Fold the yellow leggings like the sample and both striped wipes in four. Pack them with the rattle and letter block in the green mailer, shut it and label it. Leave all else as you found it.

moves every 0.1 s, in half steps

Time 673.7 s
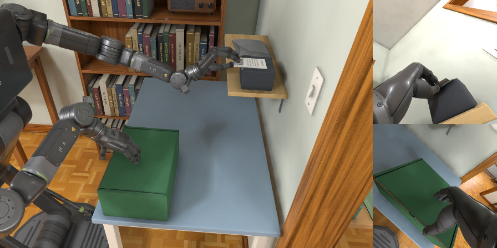C539 R447679424492599507599507515090t515495624i521599625m504599625r487600622l472599605e401643343 L546626492599506491494600500000t515457624i521446625m504446625r487447621l472448609e426630523

L485496502
L480494502
L478494501
L479494500
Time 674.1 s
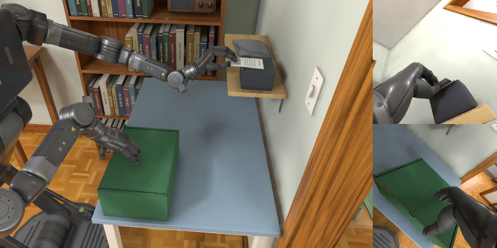C539 R447679424492599507599507515090t515495624i521599625m504599625r487600622l472599605e401643343 L543625492599506491494600500000t515457624i521446625m504446625r487448621l472448609e424631526

L487494501
L488496500
L488496500r500500501
L488496500
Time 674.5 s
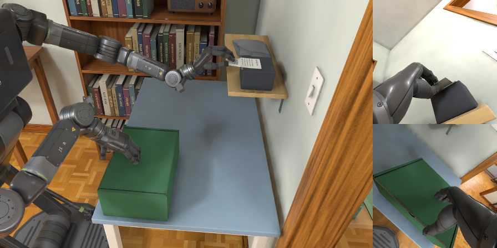C539 R447679424492599507599507515090t515495624i521599625m504599625r487600622l472599605e401643343 L541625493599506491494600500000t515457624i521446625m504446625r487450621l472448609e422632528

L491494500
Lt501486495r500501500
hold
hold
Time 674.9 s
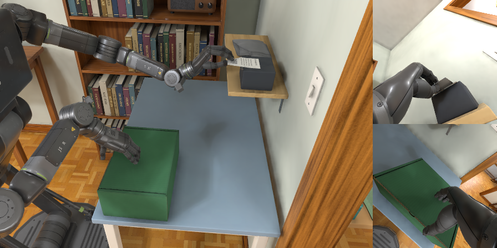C539 R447679424492599507599507515090t515495624i521599625m504599625r487600622l472599605e401643343 L540625493599506491494600500000t515457624i521446625m504446625r487451621l472448609e422632529

hold
hold
L501498497
hold
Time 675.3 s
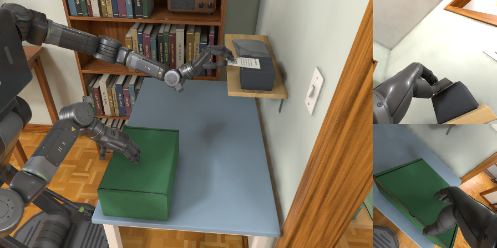C539 R447679424492599507599507515090t515495624i521599625m504599625r487600622l472599605e401643343 L540625493599506491494600500000t515457624i521446625m504446625r487451621l472448609e422632529

hold
hold
hold
hold
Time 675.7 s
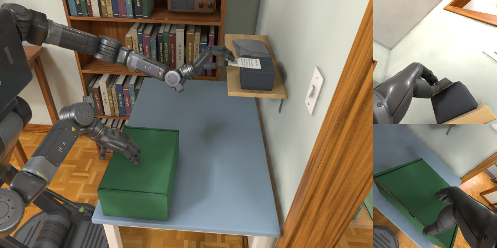C539 R447679424492599507599507515090t515495624i521599625m504599625r487600622l472599605e401643343 L541625492599506491494600500000t515457624i521446625m504446625r487451621l472448609e422632528

L488496500
L478494501
L471492502
L470492503
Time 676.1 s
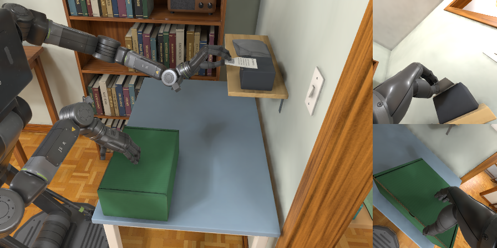C539 R447679424492599507599507515090t515495624i521599625m504599625r487600622l472599605e401643343 L537624493599506491494600500000t515457624i521446625m504446625r487451621l472448609e420633532

L471492502
L472492500
L475492500
L473492501
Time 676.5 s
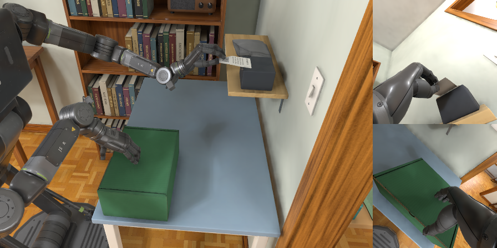C539 R447679424492599507599507515090t515495624i521599625m504599625r487600622l472599605e401643343 L532623493599506491494600500000t515457624i521446625m504446625r487451621l472448609e416634536

L469494502
L464494502
L464492502e483498526
L464492502
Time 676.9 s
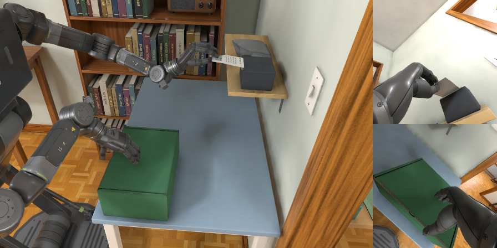C539 R447679424492599507599507515090t515495624i521599625m504599625r487600622l472599605e401643343 L526622494599506491494600500000t515457624i521446625m504446625r487451621l472448609e412635541

L464490502
L463492500
L464492502
L463494500
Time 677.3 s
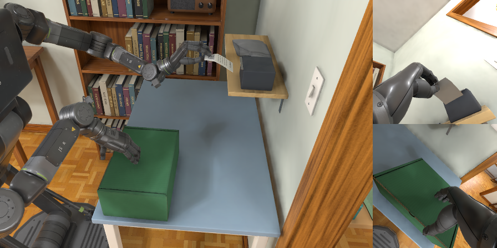C539 R447679424492599507599507515090t515495624i521599625m504599625r487600622l472599605e401643343 L519621495599506491494600500000t515457624i521446625m504446625r487451621l472448609e408635545

L460500491501500502500
L458508475502500503500
L459512468501500506500
L457514465501500506500
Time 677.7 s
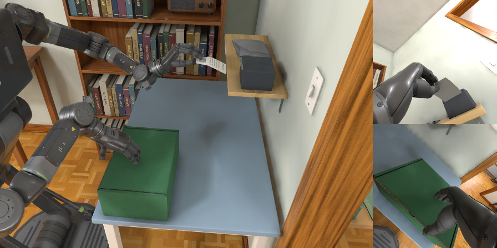C539 R447679424492599507599507515090t515495624i521599625m504599625r487600622l472599605e401643343 L512623491599508491492600501000t515457624i521446625m504446625r487451621l472448609e404637548

L458514467501500506500
L457514465501502506500
L456520463501502506500
L454524460500500507500e490514494
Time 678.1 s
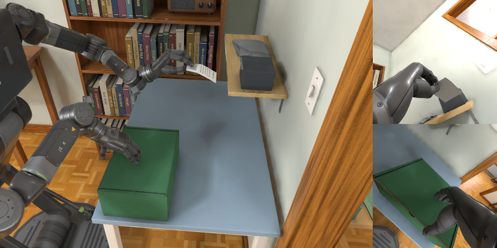C539 R447679424492599507599507515090t515495624i521599625m504599625r487600622l472599605e401643343 L503627484599513491487599501000t515457624i521446625m504446625r487451621l472448609e401639548

L454528455e492518491
L453526453500500504500
L453530453501500506500
L454528455501500506500
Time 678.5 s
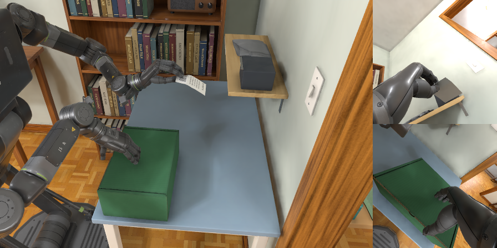C539 R447679424492599507599507515090t515495624i521599625m504599625r487600622l472599605e401643343 L495633476598517491483599501000t515457624i521446625m504446625r487451621l472448609e400643546

L453528453501500506500
L455526457501502506500
L470516471
hold
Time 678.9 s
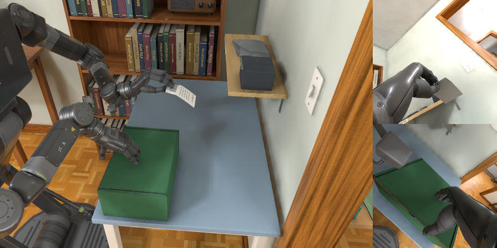C539 R447679424492599507599507515090t515495624i521599625m504599625r487600622l472599605e401643343 L487638468597521491479598502000t515457624i521446625m504446625r487451621l472448609e398648543

Lm500506498r501501500
hold
hold
hold
